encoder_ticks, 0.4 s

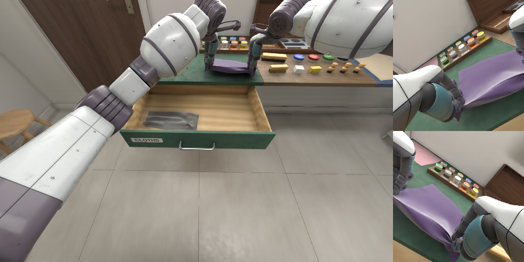R joints 132 45 -99 85 -112 58 -132, 940 -252 867, 0 1 -100, 100 0 0, 0, tips 22 45 153, 29 61 154, 4 58 153. L joints 104 10 -51 75 30 -89 44, 947 -51 871, -1 -1 -100, -100 0 1, 0, tips 22 -66 147, 33 -72 154, 6 -69 151. Torso joints 281. Base. Camera 253 1 1223, 62 1 -79, 2 -100 0
3548,2562,923,3014,772,2709,549,0,22,45,153,29,61,154,4,58,153,3229,2163,1464,2906,2390,1035,2554,0,22,-66,147,33,-72,154,6,-69,151,281,0,0,2048

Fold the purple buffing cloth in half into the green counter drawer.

3574,2598,928,3096,768,2748,583,0,27,82,136,28,36,142,7,48,147,3235,2188,1471,2998,2410,961,2583,0,26,-85,136,30,-50,144,6,-65,149,282,0,0,2048
